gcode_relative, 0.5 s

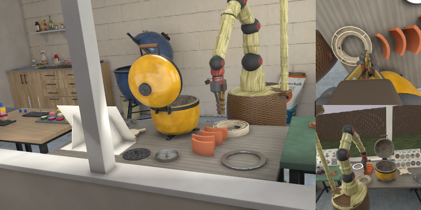R 449 53 147, 0 0 -100, 100 2 0, 1. Base. Camera 1833 1170 671, -62 -74 -25, -75 66 -11

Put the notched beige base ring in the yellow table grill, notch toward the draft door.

G91 G1 X-2.5 Y1.5 Z-43.8 A-0.3 B0.2 C-1.3 S64.7
